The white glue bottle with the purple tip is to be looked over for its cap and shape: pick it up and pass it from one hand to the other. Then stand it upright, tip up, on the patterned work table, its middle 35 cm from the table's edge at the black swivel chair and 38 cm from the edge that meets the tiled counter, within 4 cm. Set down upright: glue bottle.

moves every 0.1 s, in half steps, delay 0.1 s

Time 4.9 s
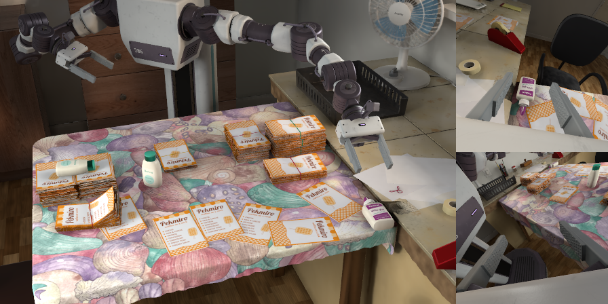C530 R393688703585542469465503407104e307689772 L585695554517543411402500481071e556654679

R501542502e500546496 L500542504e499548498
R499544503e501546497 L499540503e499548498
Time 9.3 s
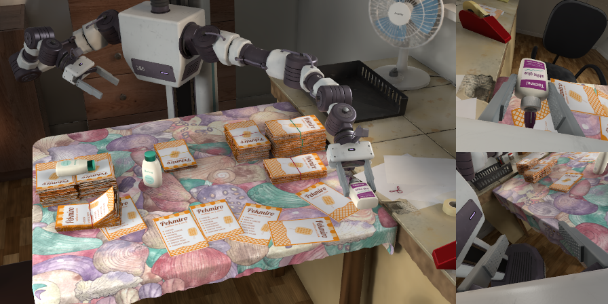C530 R397701700583548471466502406099e307702762 L574707548506542410400500493055e551675672

R533494479504496516500e505450426 L390490549500542500500
R533494479504496516500e507440427 L389492552501542502500
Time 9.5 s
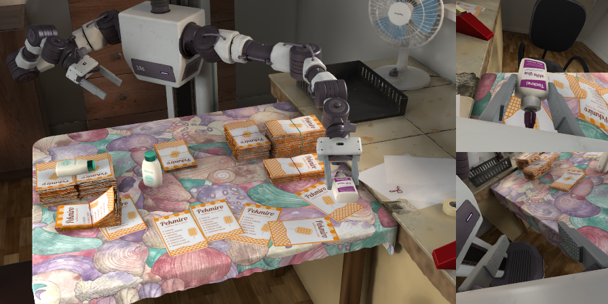C530 R400700698581553473468501405098e308699755 L563706552494543410400501507055e556670678

R534494481504496516496e510436430 L390488553501544502500
R534494481502496516500e514436433 L390490553500544500500
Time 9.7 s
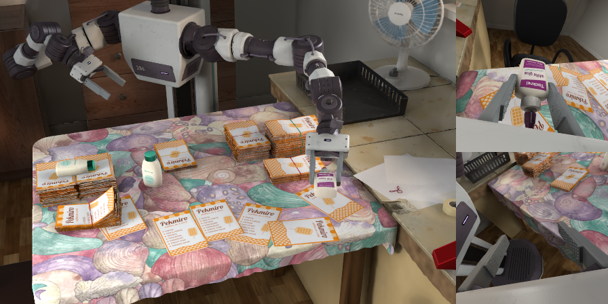C530 R404700696578558475469501405096e308693748 L552705557481543412402500521055e558666683

R535492481502496516497e520434433 L388490556498542501500
R535494481504496516500e523432436 L390490560498542501500
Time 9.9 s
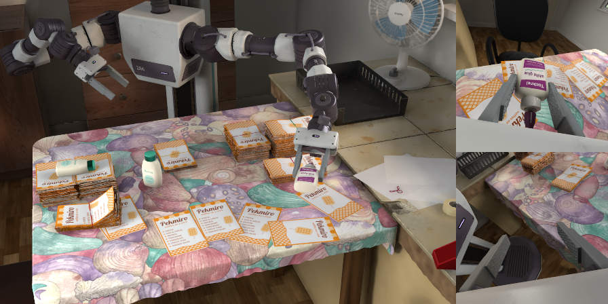C530 R407699694575562477470500404092e309686741 L542704562469543415406501535055e560663686

R533494479504496516500e526430437 L389490564500542500500
R534494481504496516500e533438439 L389494569500542500500
